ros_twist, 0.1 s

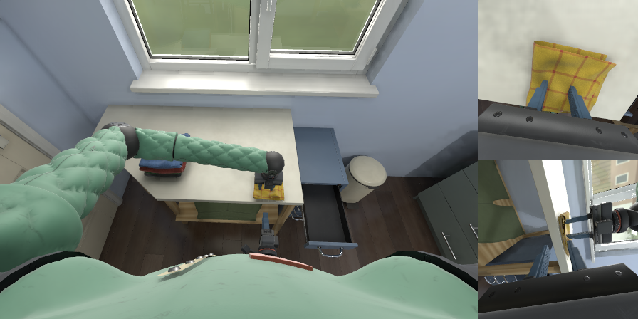R 378 -108 787, 98 -3 -18, 17 -1 98, 35. L 514 -120 796, 1 0 -100, -6 -100 0, 40. Base. Head 0 57. Camera 127 -2 1638, 54 0 -84, 0 -100 0

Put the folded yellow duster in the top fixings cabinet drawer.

right_twist: {linear: {x: 0.000, y: 0.000, z: 0.000}, angular: {x: 0.00, y: 0.00, z: 0.00}}
right_gripper: {position: 0.035}
left_twist: {linear: {x: -0.075, y: 0.005, z: 0.000}, angular: {x: 0.00, y: 0.00, z: 0.00}}
left_gripper: {position: 0.040}
cmd_vel: {linear: {x: 0.000, y: 0.000}, angular: {z: 0.00}}
head: {pan: 0.00, tilt: 0.00}
